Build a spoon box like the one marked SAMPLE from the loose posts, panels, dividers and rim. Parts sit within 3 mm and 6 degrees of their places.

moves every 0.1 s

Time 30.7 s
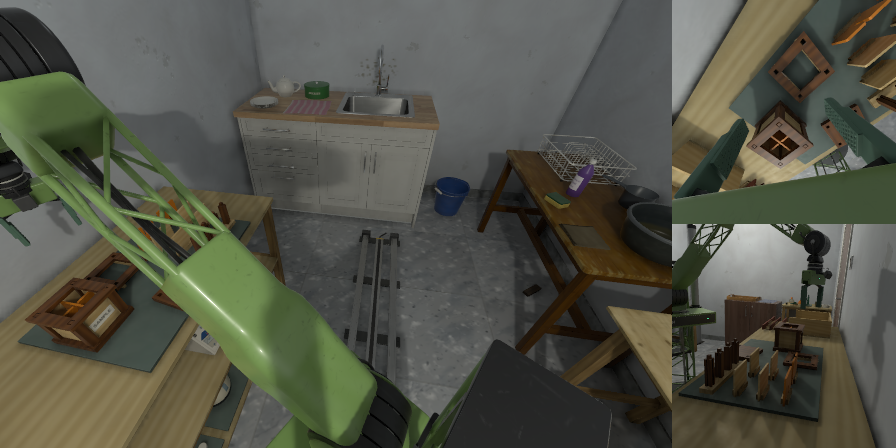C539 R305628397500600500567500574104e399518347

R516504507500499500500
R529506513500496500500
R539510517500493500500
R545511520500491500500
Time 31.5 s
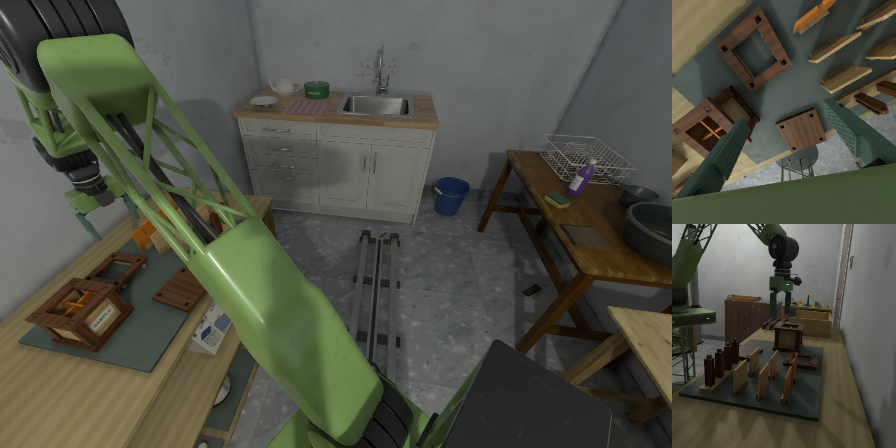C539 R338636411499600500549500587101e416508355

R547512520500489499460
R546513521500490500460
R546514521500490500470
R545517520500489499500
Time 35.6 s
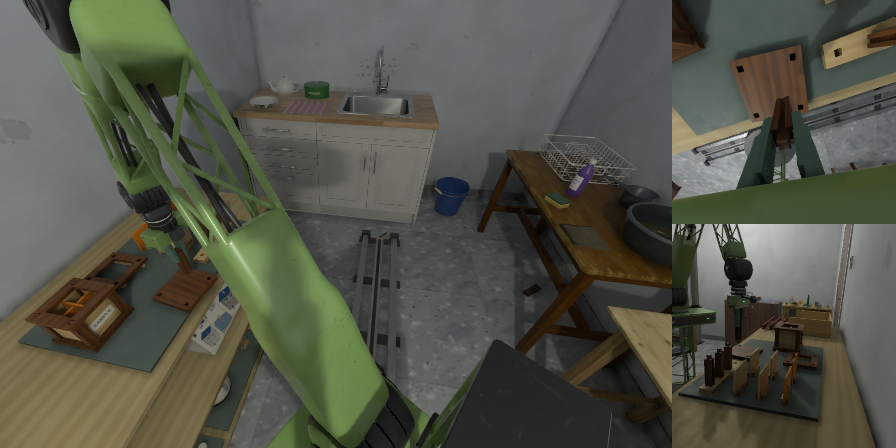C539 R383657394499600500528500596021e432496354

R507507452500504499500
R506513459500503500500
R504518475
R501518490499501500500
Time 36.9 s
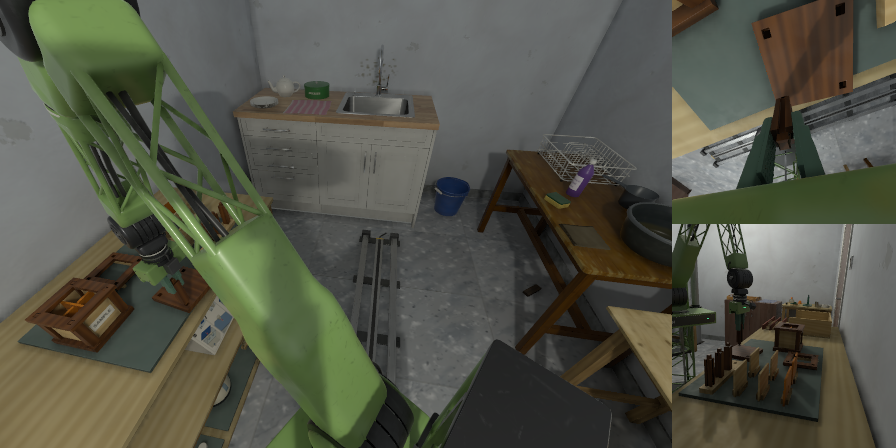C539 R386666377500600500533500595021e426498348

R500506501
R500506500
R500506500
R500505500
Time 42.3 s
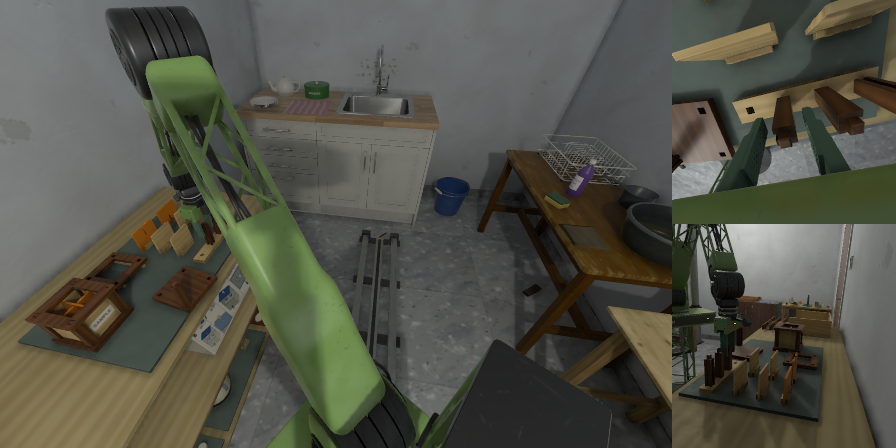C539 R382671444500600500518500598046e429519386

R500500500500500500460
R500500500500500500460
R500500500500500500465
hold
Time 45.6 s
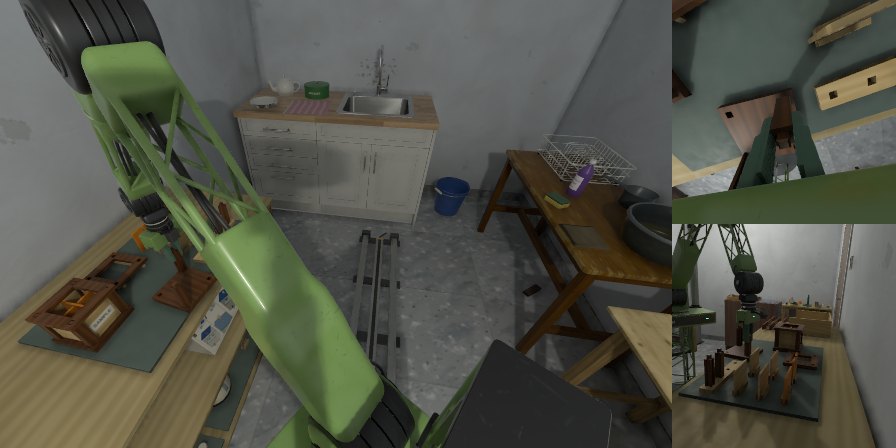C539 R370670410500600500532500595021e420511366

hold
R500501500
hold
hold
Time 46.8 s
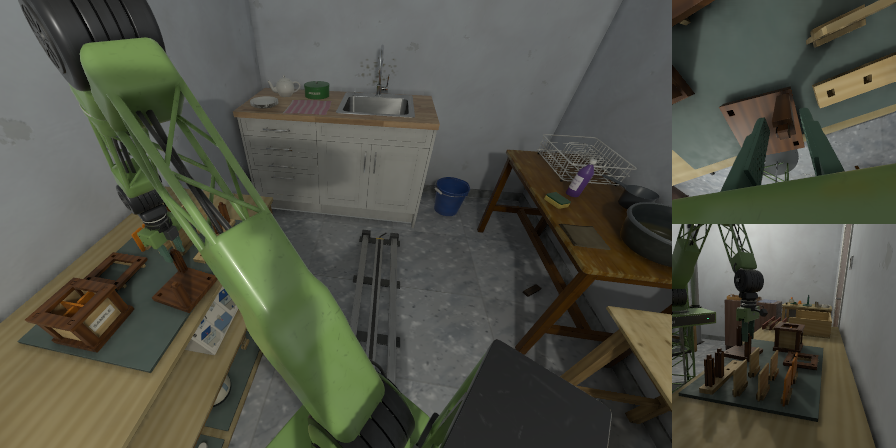C539 R370666410500600500533500595040e421510365

R500460502500500500506
R505462514500499500500
R509472529500498500500
R512485541500497500500
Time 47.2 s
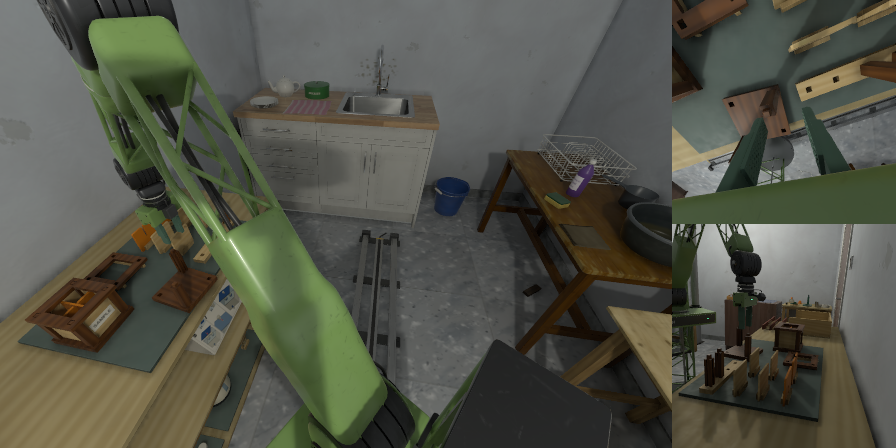C539 R373651418500600500531500595046e429503363

R514493546500496500500
R515498549500496500500
R515499549500496500500
R515500548500496500500
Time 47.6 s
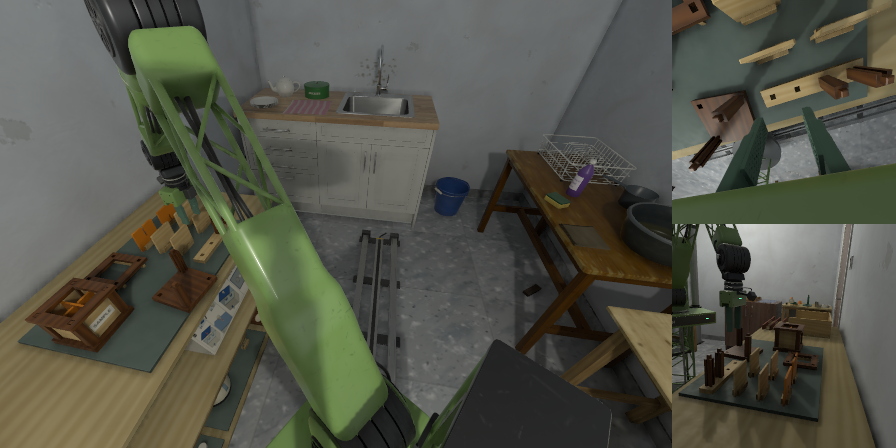C539 R379650440499600500525500597046e434507374

R514502548500496500500
R513507544501496499500
R511512537501497499500
R507514524500498500500
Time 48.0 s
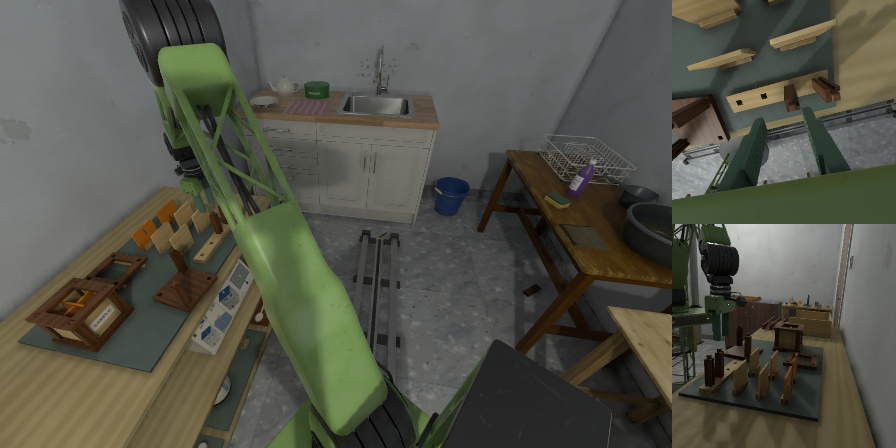C539 R385653457500600500519500598046e437514386

R503514512
R500510504
R500506500
hold
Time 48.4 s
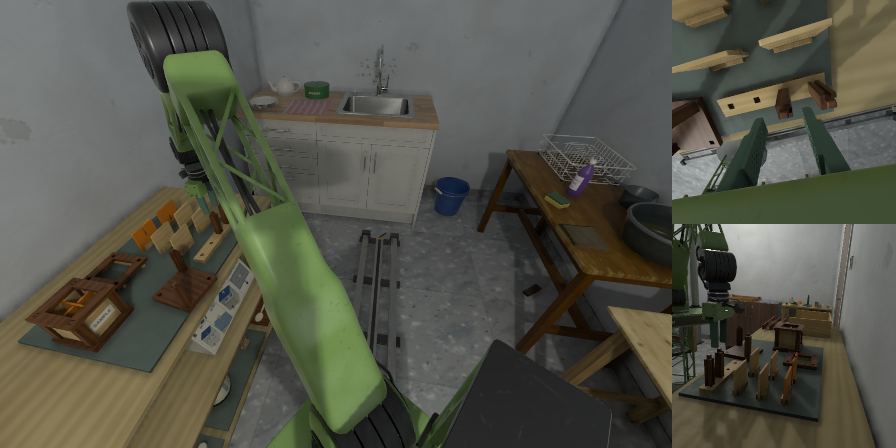C539 R385657459500600500519500598046e436517389

hold
R500500500
hold
R500501500
R500507500
R500515501
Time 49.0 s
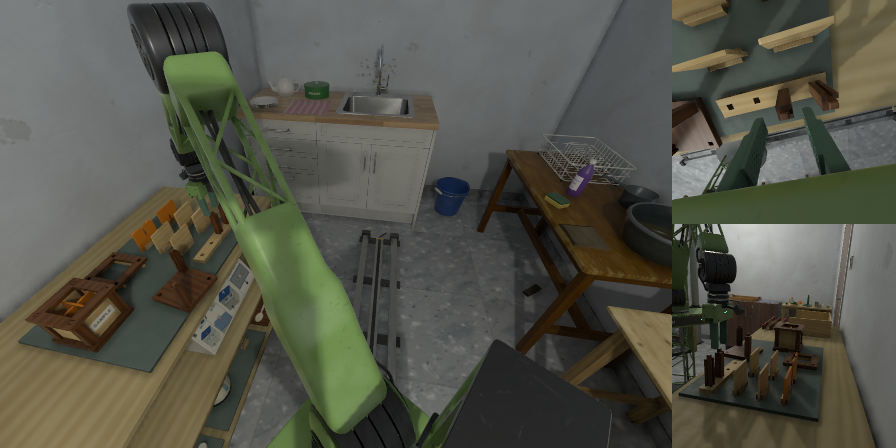C539 R385659459500600500519500598046e436518390

R500524501501501500500
R500529500
R500524500500500500500
R500515500
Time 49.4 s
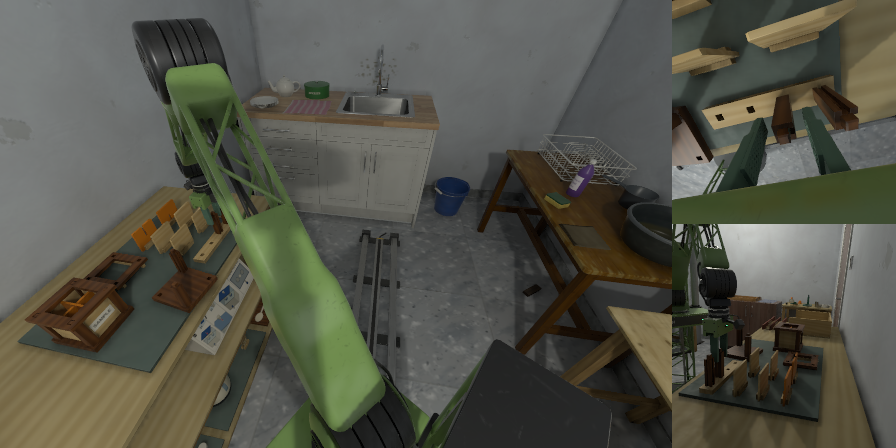C539 R385670459500600500520500598046e433523393

R500506500
hold
R500501500
R500500500500500500460
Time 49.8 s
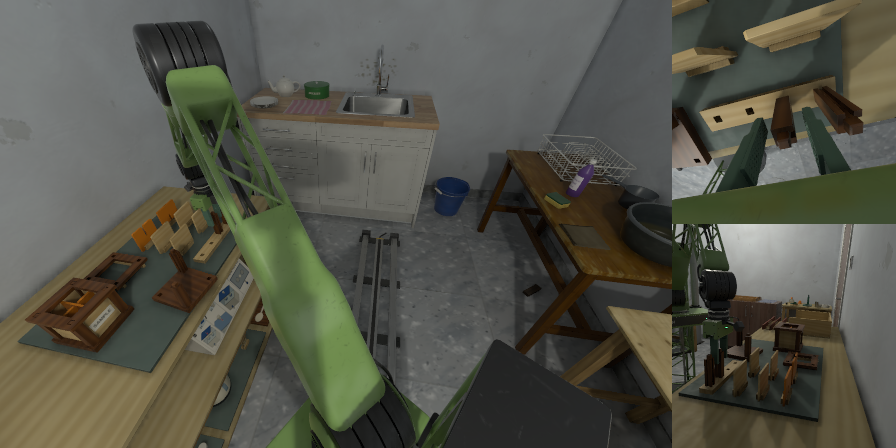C539 R385671459500600500520500598046e432524394

R500500500500500500460
R500500500500500500460
R500500500500500500465
R500500500
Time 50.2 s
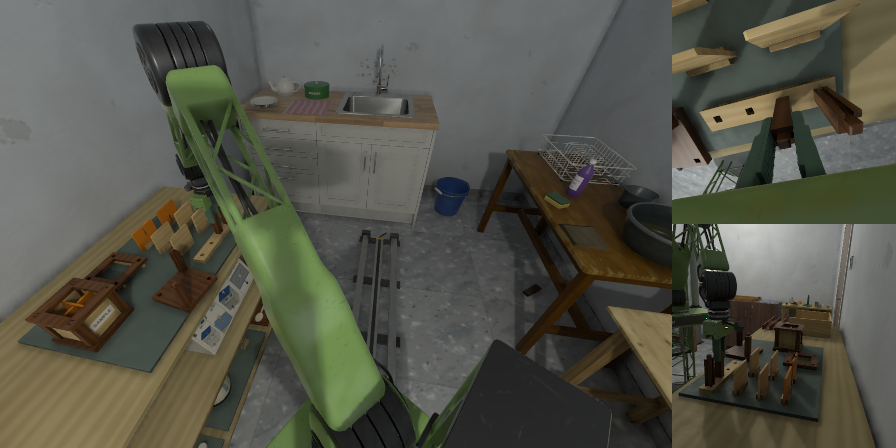C539 R385671459500600500520500598021e432524394

hold
hold
hold
R500492500
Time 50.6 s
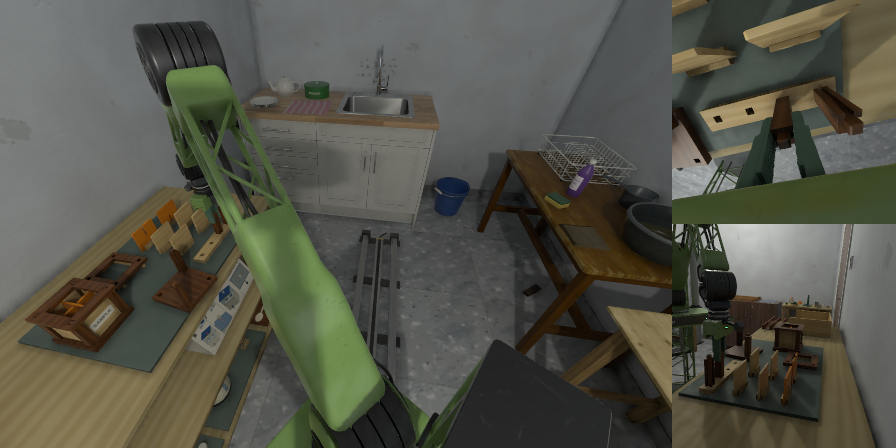C539 R385671459500600500520500598021e432524394

R500482499
R498467493
R496458486
R492458474500501500500
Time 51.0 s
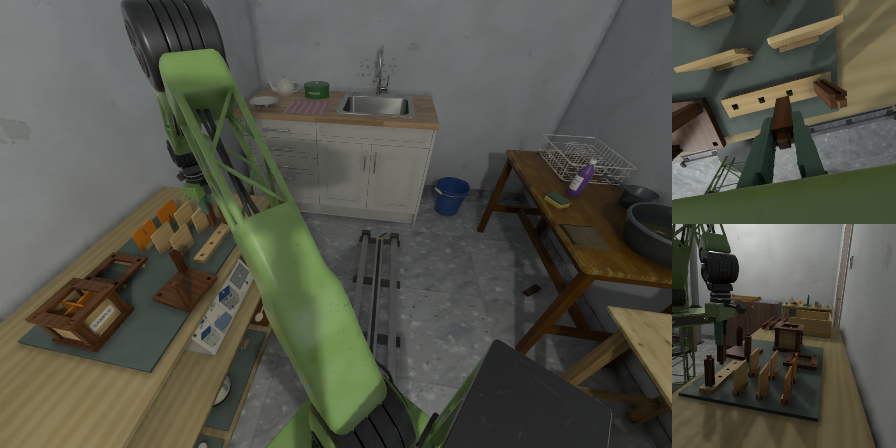C539 R384656455500600501520499598021e435516388

R489464465500502500500
R486471458500502500500
R486476454499503500500
R485482453
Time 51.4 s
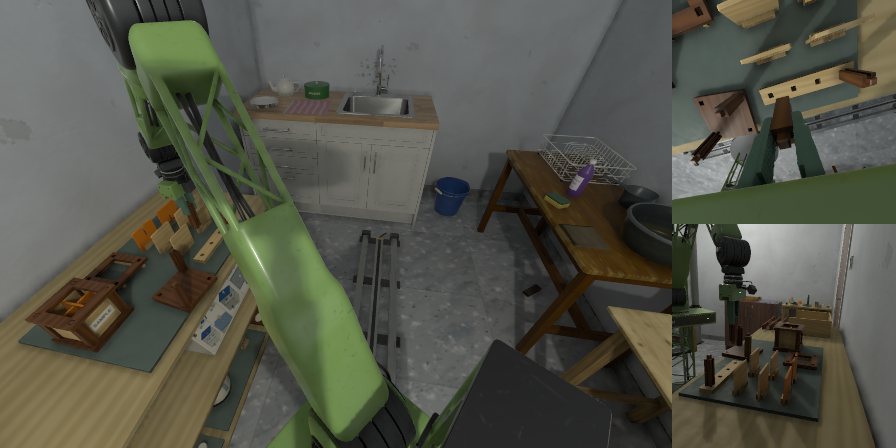C539 R378644436500600501524499597021e436505373

R485485452499502500500
R485487450500502500500
R484490450500502500500
R483494450499503500500
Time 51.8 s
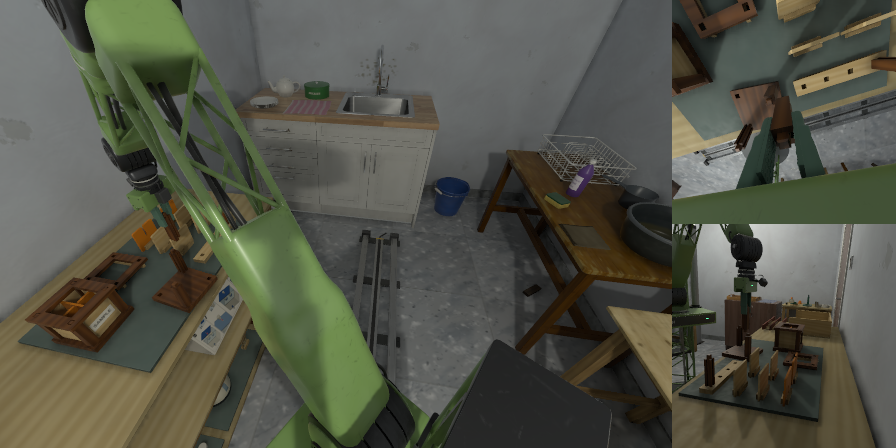C539 R371639414500600501527499596021e434497358

R484500450499503500500
R485507450500502500500
R485515453500502500500
R487528460499502500500
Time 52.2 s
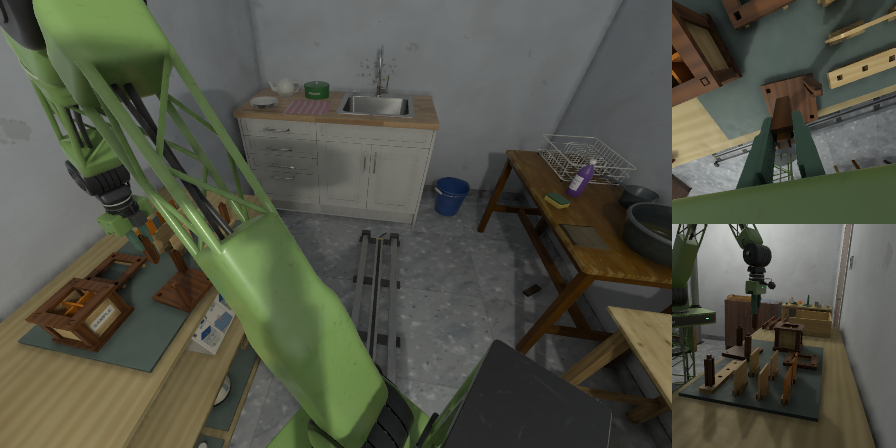C539 R364643393500600501530499595021e429495347

R490538469499502500500
R493542480
R496540489500501500500
R499532496
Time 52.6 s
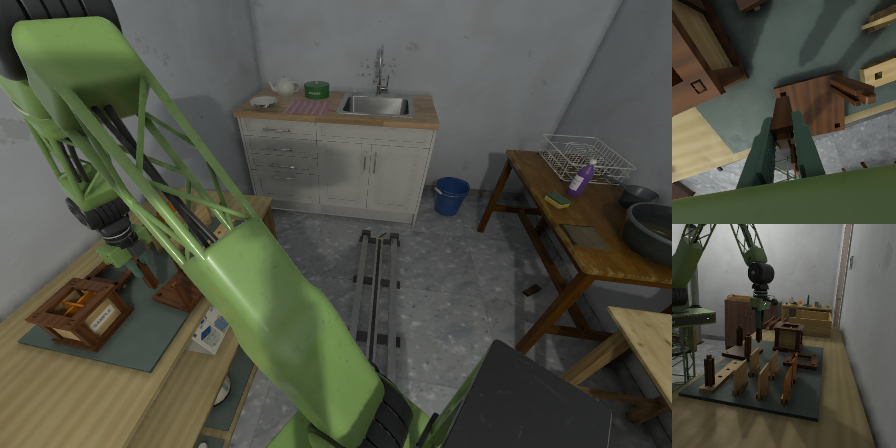C539 R362659385500600500532499595021e418502348

R500522499
R500511500
R500505500
hold
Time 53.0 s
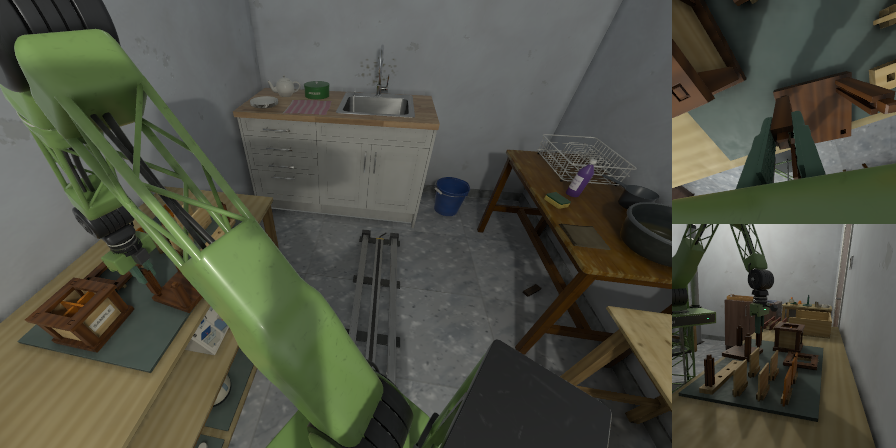C539 R362666385500600500532500595021e415506350

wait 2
R500502501
R500505501
R500506500499500501500
R500505500
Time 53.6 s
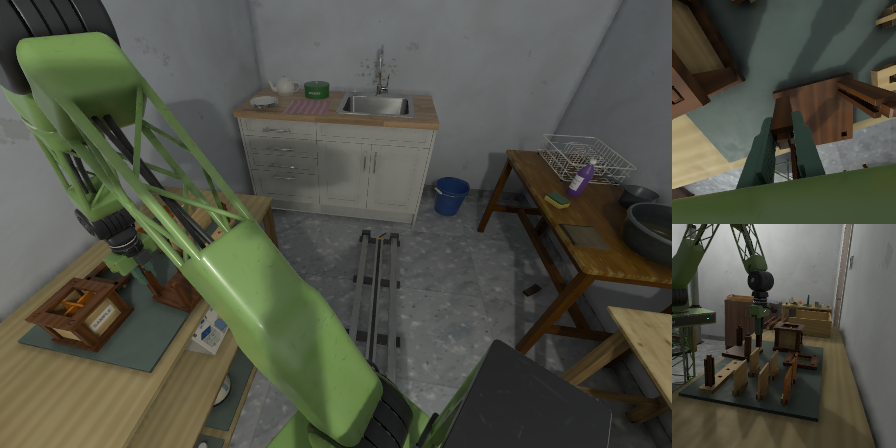C539 R362667385499600500532500595021e414507351

R500505500500500500500
R500506500
R500506500
R500505500
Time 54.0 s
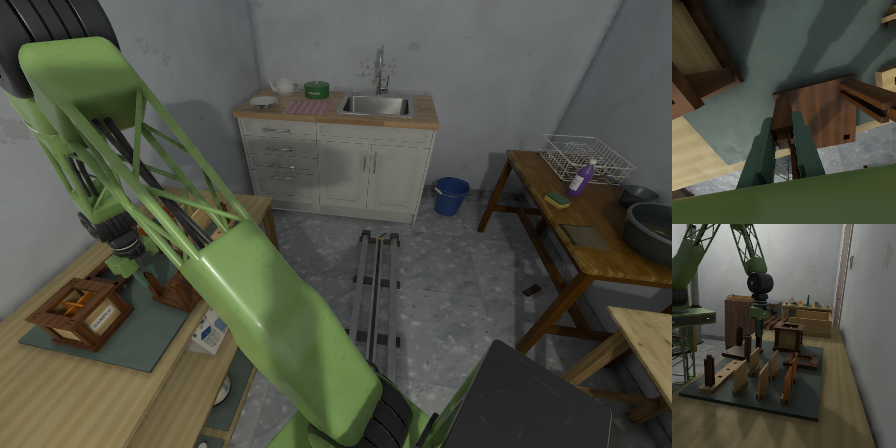C539 R361669385500600500532500595021e413508352

R500503500
hold
hold
hold
R500501500500500500519
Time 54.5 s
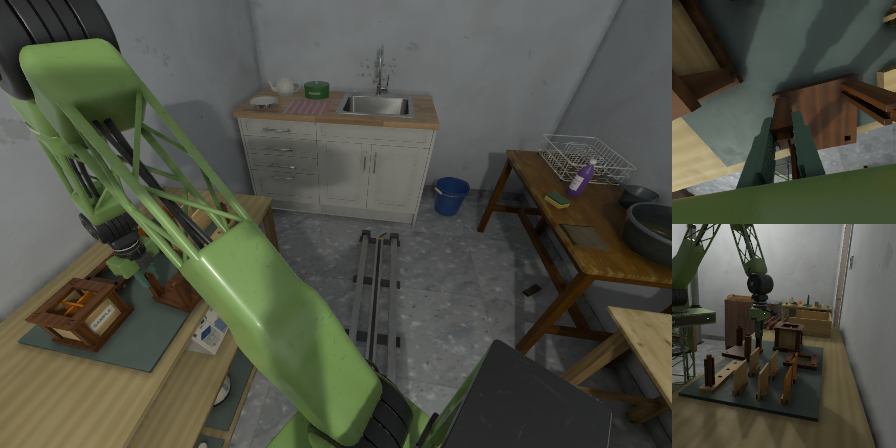C539 R361670385500600500532500595021e412509352

hold
hold
hold
hold
hold
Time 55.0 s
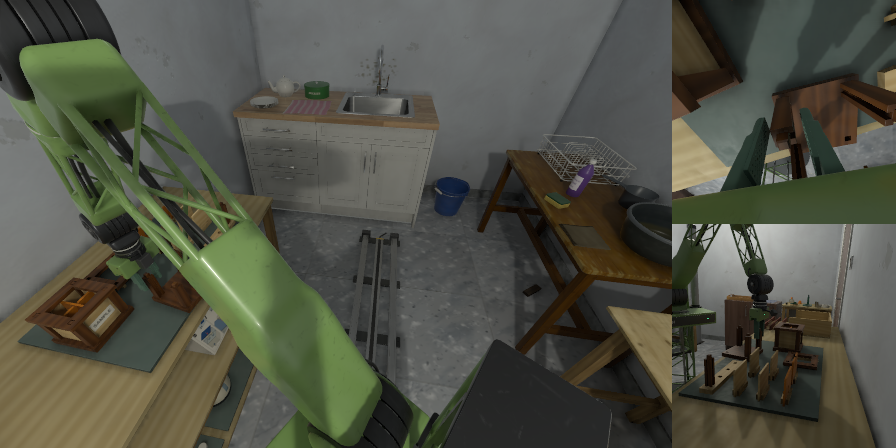C539 R362671385500600500532500595040e412509352

R500495500
R500486500
R500473500
R500459501
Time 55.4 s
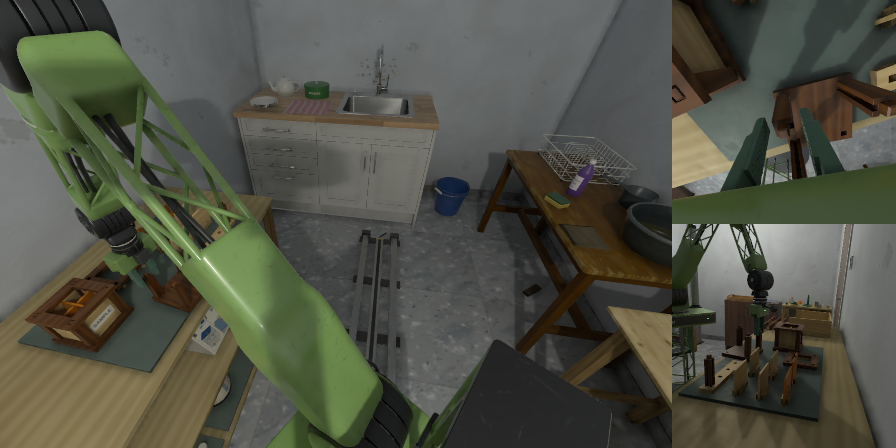C539 R362664385500600500532500595040e416505350

R503454509500500500506
R508460524500499500500
R511474538
R514489547500498500500
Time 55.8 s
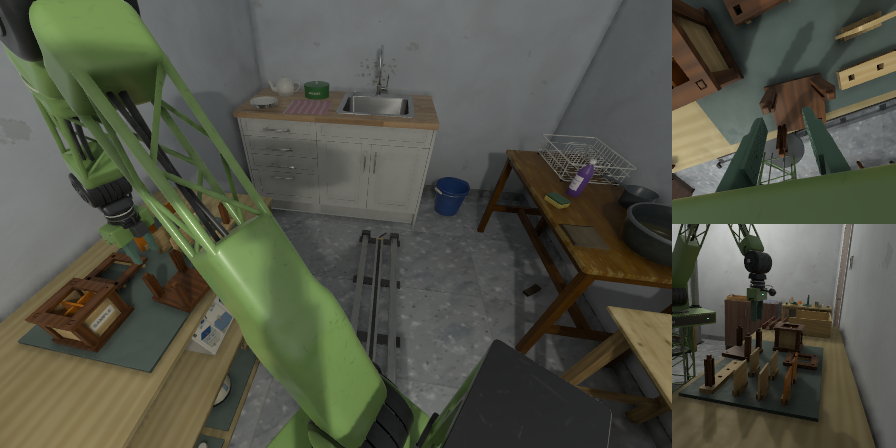C539 R364649393499600500531500595046e426498350

R515499552500497500500
R516502554
R515501553501498500500
R515501552501497500500
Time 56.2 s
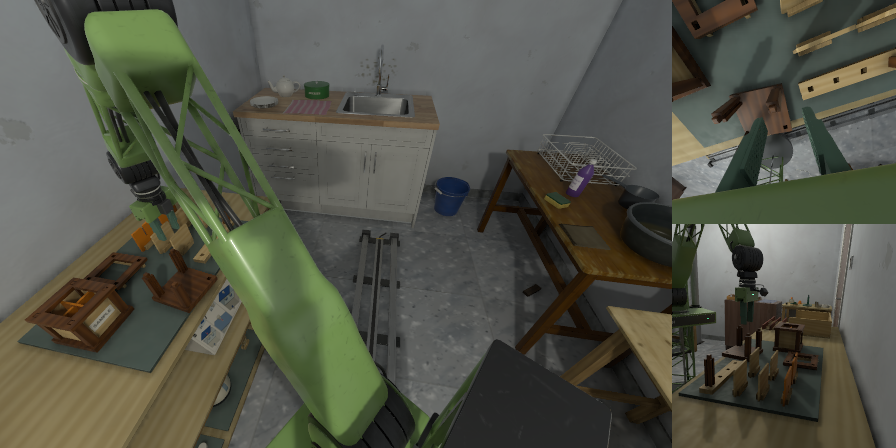C539 R371647418499600500528500596046e431502362

R516502552500497500500
R516502553500498500500
R515502553501498500500
R515504552501497499500
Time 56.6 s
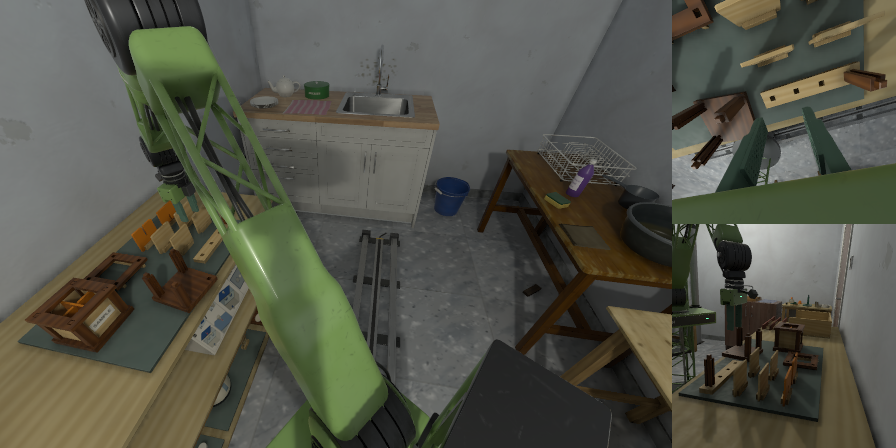C539 R377648438499600499525501597046e435508376

R516504552501497500500
R515506552500498500500
R515508550500498500500
R513512546501498500500
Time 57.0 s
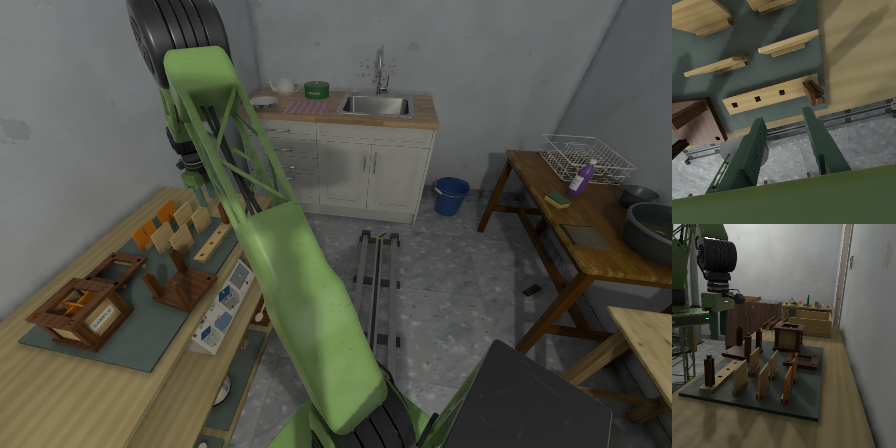C539 R385651464500600499520501598046e438516390

R511514534
R506515520
R502512509
R500506503
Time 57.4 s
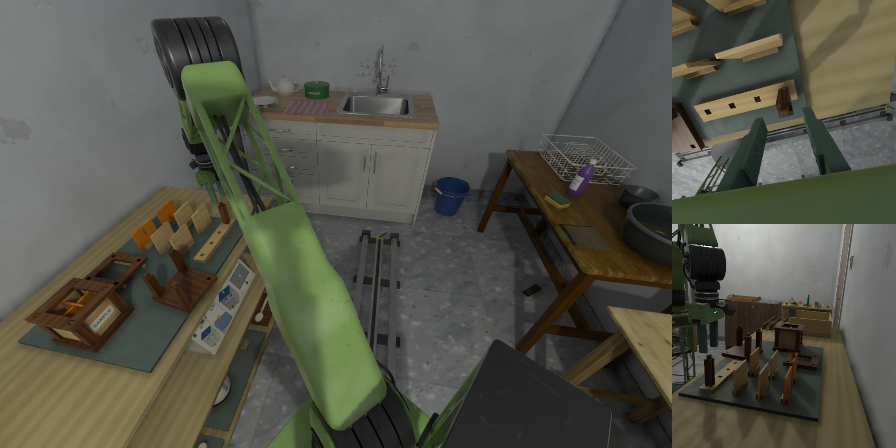C539 R388657474500600500519500598046e439523397

R500502500
R500501500
hold
hold
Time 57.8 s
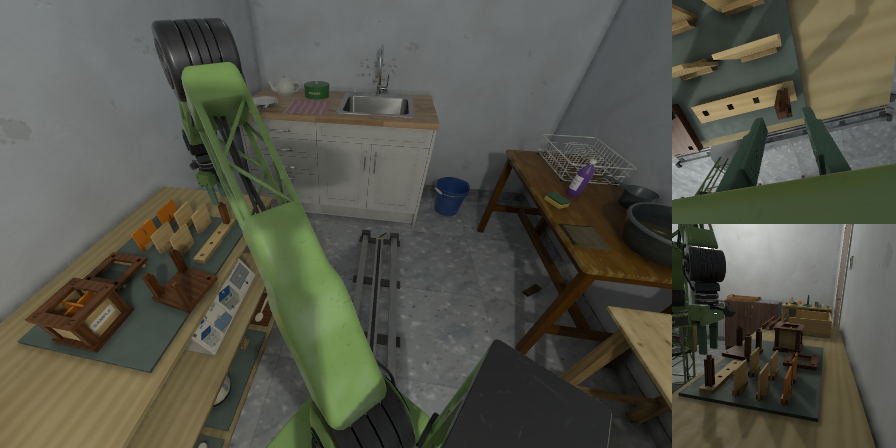C539 R388657475500600500520500598046e438523398

R500508499
R499517499
R499525500
R500528500
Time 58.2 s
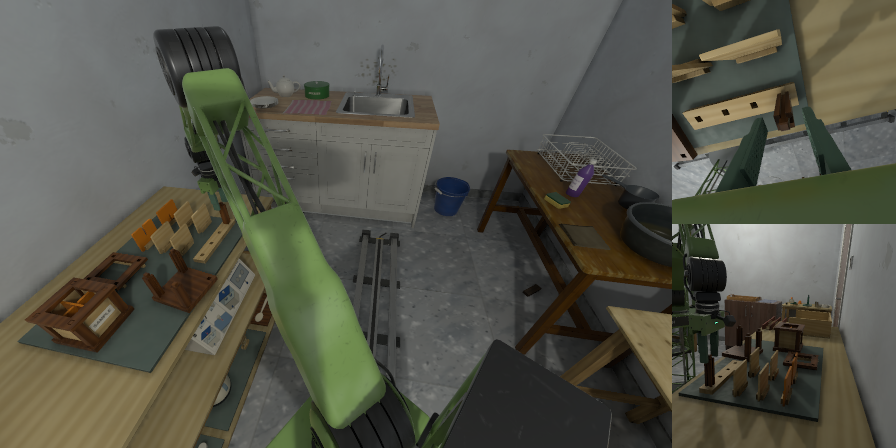C539 R388665474500600500520500598046e437527400

R500523500
R500515500500499500500
R500506500
R500501500500500500500
